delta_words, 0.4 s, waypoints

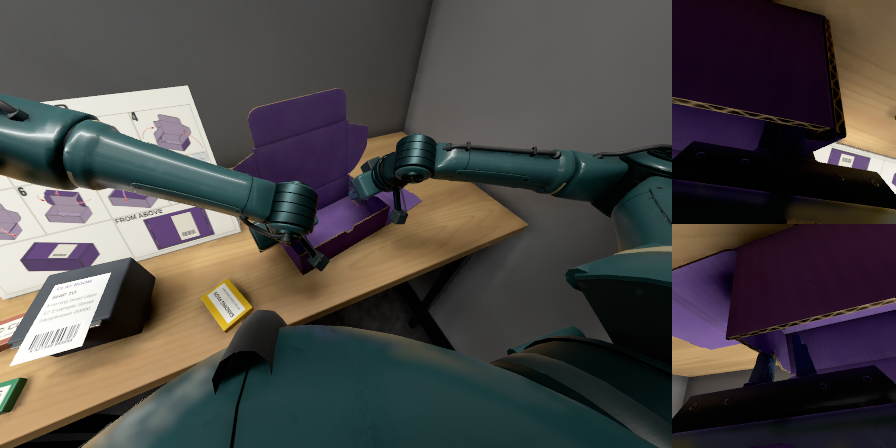R 57 357 433, -34 77 54, -84 1 -54, 24. L -123 377 314, -32 82 48, -83 0 -56, 15. Base. Head -16 48. Camera 400, 0 74 68, 100 0 0

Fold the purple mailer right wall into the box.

R right 53 up 60 away 12 tipnear 14 tipright 9 close 22 L left 2 down 9 tipaway 1 tipleft 1 B500500500
